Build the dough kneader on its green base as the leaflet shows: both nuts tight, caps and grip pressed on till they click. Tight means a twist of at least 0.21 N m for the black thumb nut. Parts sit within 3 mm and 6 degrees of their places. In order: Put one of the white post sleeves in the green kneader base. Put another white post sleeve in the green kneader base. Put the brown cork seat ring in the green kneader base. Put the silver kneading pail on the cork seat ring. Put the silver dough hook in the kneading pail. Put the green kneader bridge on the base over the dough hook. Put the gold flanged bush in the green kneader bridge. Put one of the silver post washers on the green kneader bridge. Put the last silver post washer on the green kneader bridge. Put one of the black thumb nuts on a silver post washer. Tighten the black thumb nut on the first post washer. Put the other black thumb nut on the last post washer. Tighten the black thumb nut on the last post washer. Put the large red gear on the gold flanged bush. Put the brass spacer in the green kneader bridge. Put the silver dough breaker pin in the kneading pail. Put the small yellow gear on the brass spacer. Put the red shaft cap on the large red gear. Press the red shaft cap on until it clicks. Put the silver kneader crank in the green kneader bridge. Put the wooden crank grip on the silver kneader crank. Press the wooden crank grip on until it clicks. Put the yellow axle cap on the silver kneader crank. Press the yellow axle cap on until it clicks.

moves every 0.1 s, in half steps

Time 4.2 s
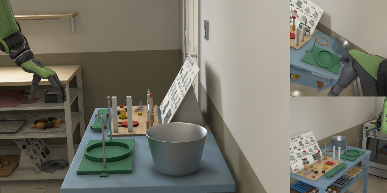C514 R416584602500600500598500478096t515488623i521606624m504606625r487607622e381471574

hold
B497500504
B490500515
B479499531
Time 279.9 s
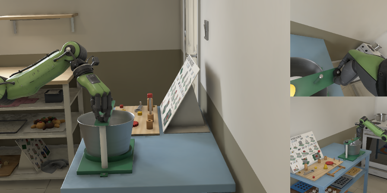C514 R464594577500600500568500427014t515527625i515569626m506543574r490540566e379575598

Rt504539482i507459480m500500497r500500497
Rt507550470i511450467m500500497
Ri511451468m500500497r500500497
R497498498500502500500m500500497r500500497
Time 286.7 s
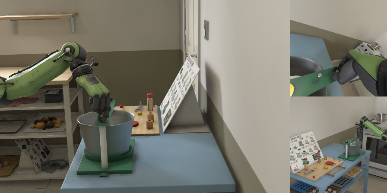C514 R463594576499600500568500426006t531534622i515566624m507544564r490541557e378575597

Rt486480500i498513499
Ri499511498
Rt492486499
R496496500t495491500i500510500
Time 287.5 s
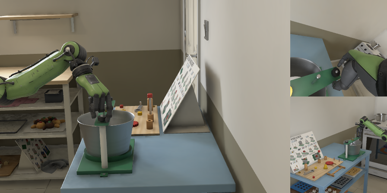C514 R463594576500600500567500426031t513515624i519579625m507544564r490541557e378575597

Ri502499500
Ri501499500
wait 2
R499490502
R499478502
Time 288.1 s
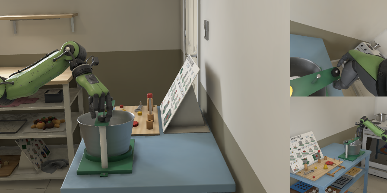C514 R463593576500600500567500426029t512516624i521578625m507544564r490541557e378575597

R500474500
R500478500
R500488500
hold
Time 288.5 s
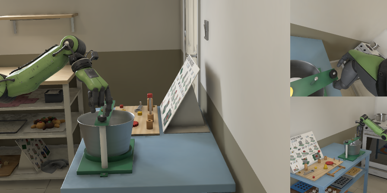C514 R463589576500600500567500426029t512516624i521578625m507544564r490541557e380573597

hold
Rt501499500i499501500m500500503r500500502
Rt502498500i497502500m500500506r500499505
Rt502494500i496506500m500499507r500499506
Rt501486500i496514500m499500506r500499506
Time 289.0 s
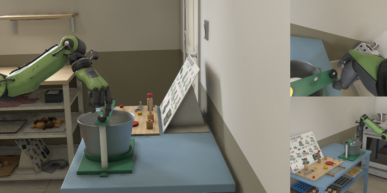C514 R463589576500600500567500426032t514514624i518580626m507543569r490540562e380573597

Rt501479500i497521500m499500505r500500504
Rt501478499i499518499
Rt501486499
Rt501493498i500505498
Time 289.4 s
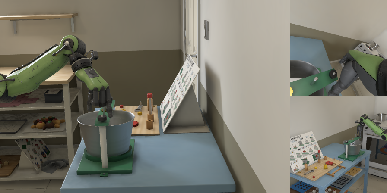C514 R463589576500600500567500426066t515490624i516600626m506543574r490540566e380573597

Rt500498499
R501496503498498499500t500507501i499498500
R504486519498492499500t500516501i500490500
R509476541500484500500t500517501i500491500
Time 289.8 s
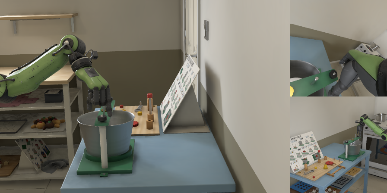C514 R463588577500600500569499427059t515495624i515596627m506543574r490540566e380573597

R514480575500476500500t500513500
R515492600500468500500t500511500i500493499
R513500613499464502500t500507500i500490499
R512500615500462500500t500507500i500496500
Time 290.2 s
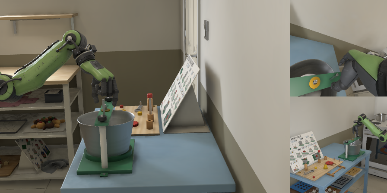C514 R466586596500600499582500443037t515511624i515585625m506543574r490540566e382576606

R507500616500462500500t501525496i501479498m500500498r500500498
R501500617500462500500t500506500i500491500m500501500r500500501
R497500617502464501500t501523495i502473494m500500498r500500498
R494500617502464501500t499487502i499509501m500500502r500500501
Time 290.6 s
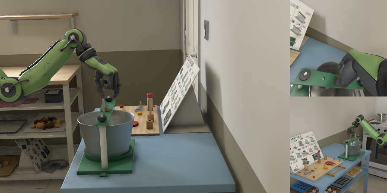C514 R466586619500600499595500468015t516526623i516568624m506544573r490540565e383580618

R492500609500466500500i499512501r500500501
R489502595500470500500
R491512563500480500500
R496520533500490500500
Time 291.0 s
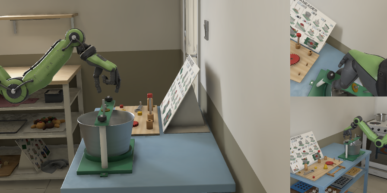C514 R464587638500600499599500488032t515514625i515580625m506543575r490540566e383583629

R498516511
R500506504
R501500503500500500500
hold
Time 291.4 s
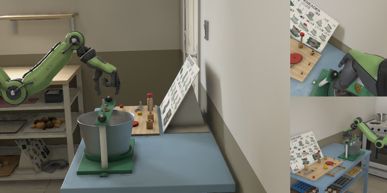C514 R464589639500600500599500490033t515514625i515580625m506543575r490540566e382584630

hold
hold
R501514498t500507499i500496500
R503526499i500495500
R502528501t500507500i500495500
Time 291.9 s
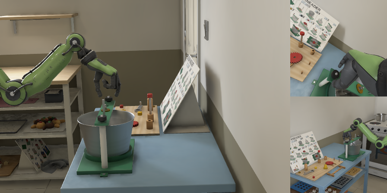C514 R464591639500600499599500490027t515518624i515577625m506543575r490540566e381585630

R500520500i500495500
Rt500503500i500495500
Rt500504500i500495500
Rt500504500i500495500
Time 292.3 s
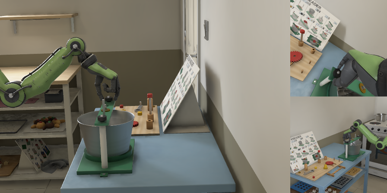C514 R464594639500600499599500490020t515523624i515572625m506543575r490540566e380586630

Rt500504500i500495500
Rt500504500i500495500
Rt500504500i500495500
Rt500501500i500498500
Rt502521493i503479493m500500498r500500498
Rt505540482i507461481m500500497r500500497
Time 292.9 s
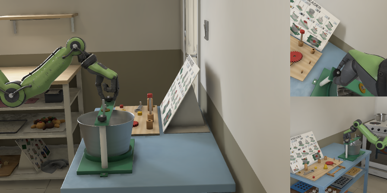C514 R464594639500600499599500490013t515527624i515567626m506543574r490540566e380586630

Rt507550469i510451468m500500497
Rt506549470m500500497r500500497
Rt506549470i511451468m500500497r500500497
R503498502t505547471m500500497
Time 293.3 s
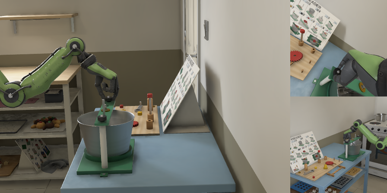C514 R464594639500600499599500490009t517532623i515568624m506543570r490540562e380586629

Rt505546472i511449468m500500497r500500497
hold
Rm500500497r500501497
R505498496500502500500
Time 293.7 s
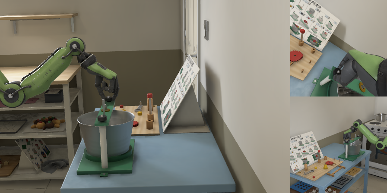C514 R464594639500600499599500490009t517532623i515568624m506543566r490541558e380586630

R504498490500504500500t504546472m500500497r500501498
hold
hold
Rt510545473m500501499r500501499
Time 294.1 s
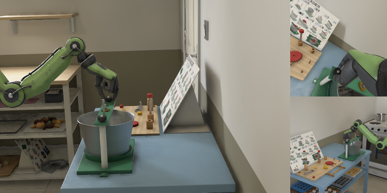C514 R464594639500600500599500488009t517532623i515568624m506543564r490541557e380586629

Rt512545473
Rt514544472
Rt512544472i510451469
Rt507543474i510451470
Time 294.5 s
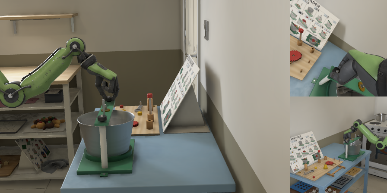C514 R464594638500600499599500489007t531533622i515566623m506544563r490542556e380586629

Rt501541476
Rt499541476
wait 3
Rt498522491i507464484
Rt487479501i500497498
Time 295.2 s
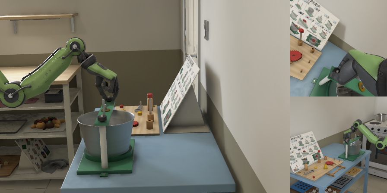C514 R464594638500600499599500489008t529532623i515565624m506544563r490542556e380586629

Rt488477501i499513499
Rt490480500i499511498
Ri498514499
Rt496496500i501511501
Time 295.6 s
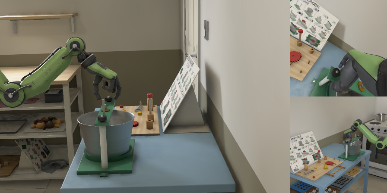C514 R464594638500600500599500488036t518510623i514578622m506544563r490542556e380586629

Rt495501501i504507503
Ri506502503
Rt497503501
hold
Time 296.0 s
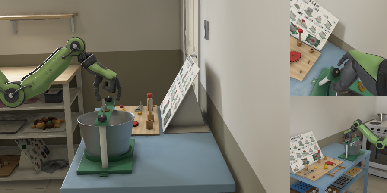C514 R464594638500600500599500488036t513512624i520582625m506544563r490542556e380586629

Ri502499500
hold
Rt502502500i495496500m500499511r500498510
R501500506500498500500t503503500i494496500
R501500510500496500500t502504500
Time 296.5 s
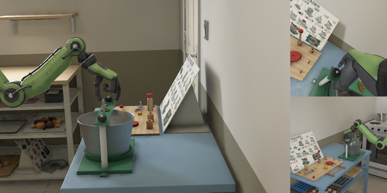C514 R464594639500600500599500489031t514515624i516578625m506543573r490540565e380586629

R501500510t501504500i499496500
Rt500504500i500495500
Rt500504500
Rt500504500i500496500
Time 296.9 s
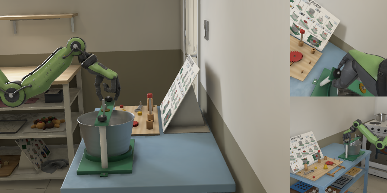C514 R464594639500600500599500490024t515519624i515573625m506543574r490540566e380586630

Rt500504500i500496500
Rt500504500i500496500
Rt500504500i500496500
Rt500505500i500496500
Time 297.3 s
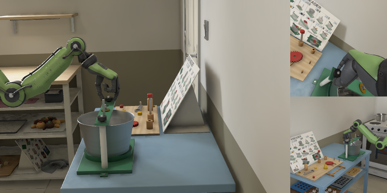C514 R464594639500600500599500490017t515524625i515569625m506543574r490540566e380586630

Rt500505500i500496500
Rt500505500i499500500
Rt500501500i500499500
Rt502521493i503479493m500500498r500500499
Rt504539482i507461481m500500497r500500497
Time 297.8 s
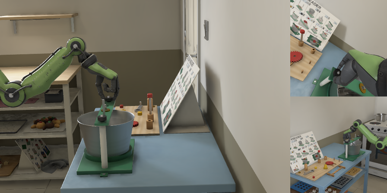C514 R464594639500600500599500490012t516528624i515567625m506543573r490540565e380586630

Rt507550470i510451469m500500497
Rm500500497r500500497
R500498500m500500497r500500497
R502498497500502500500i511451469m500500497
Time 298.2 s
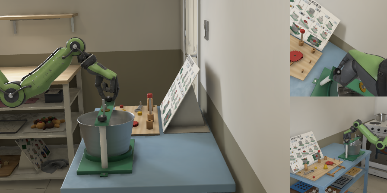C514 R464594639500600500599500490009t517532623i515568624m506543569r490540561e380586630

R504498490501504498500t504546472i511450468m500500497r500500497
R504498490
Ri511450469m500500497r500501497
hold
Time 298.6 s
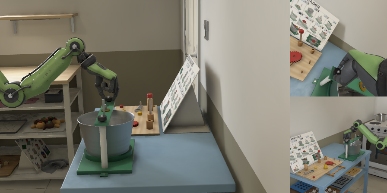C514 R464594639500600500599500488009t517532623i515568624m506543566r490541558e380586629

Rm500500497r500501498
Rt509545473i510450469m500501498
Rt512544473
Rt514544473
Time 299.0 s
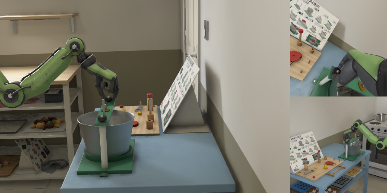C514 R464594638500600500599500488009t523532623i516567624m506544563r490542557e380586629

R503496495500500500500t512544473i510451470
R504496498t507542474
Rt502541476i509452471
Rt500540476
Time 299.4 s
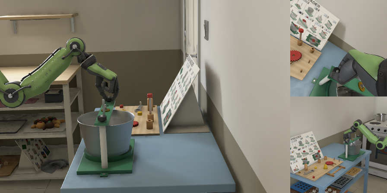C514 R464594638500600499599500489007t531533622i516566623m506544563r490542557e380586629

R503496499
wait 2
Rt498520491i506465484
Rt486480500i500498498
R502496497t487481500i498512499
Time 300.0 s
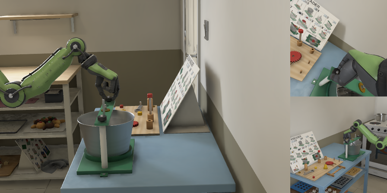C514 R465594638500600500599500489014t524525623i516564623m506544563r490542557e380586629

Rt490484499i499510498
Rt496491500i498514499
Rt496496501i502508501
Rt495501502i504504503
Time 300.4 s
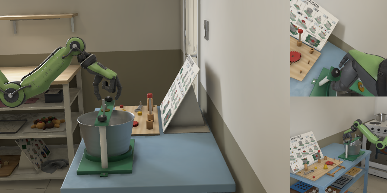C514 R464594638500600500599500488035t516512623i515580623m506544563r490542557e380586629

Rt496504501i506499503
hold
Rt499502500
hold
Ri501500500
Rt499500500
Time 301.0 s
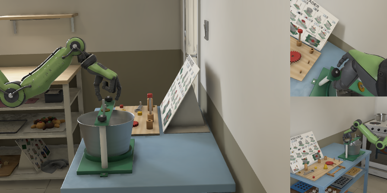C514 R464594638500600500599500488030t512516624i520578625m506544563r490542557e380586629

R500490500
R500478500
R500474500
R499478502
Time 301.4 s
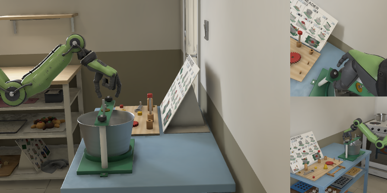C514 R464591638500600500599500488030t512516624i521578625m506544563r490542557e381584629

hold
R500494500
hold
hold
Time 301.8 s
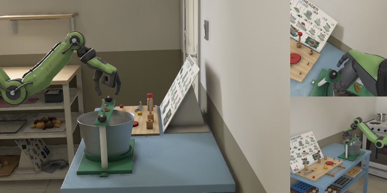C514 R464589638500600500599500488030t512516624i521578625m506544563r490542557e382584629

B500500501
B500500507
B500500520
R501500503 B500500535
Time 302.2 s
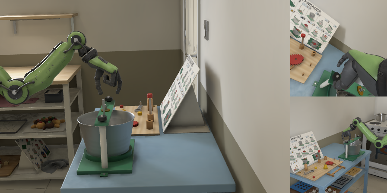C514 R465589644500600500600500491030t512516624i521578625m506544563r490542557e383584631

B500500548
R500500504 B500500559
B500500568
R499500502 B500500573
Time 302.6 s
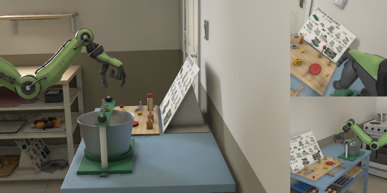C514 R467589676500600500600500509030t512516624i521578625m506544563r490542557e388584647

B499500577
B499500576
B499500573
B499500568
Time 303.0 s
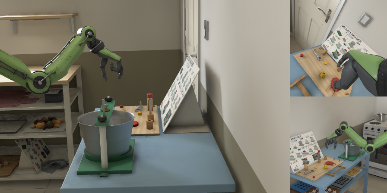C514 R462589714500600500595500531030t512516624i521578625m506544563r490542557e391584669

B499500560
B499500549
B500500536
R501500498 B500500521
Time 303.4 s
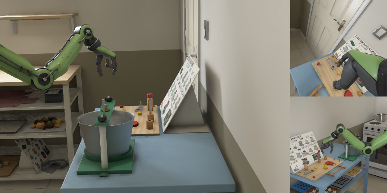C514 R455589737500600500590500543030t512516624i521578625m506544563r490542557e390584684

R501500498
R502500497
hold
hold
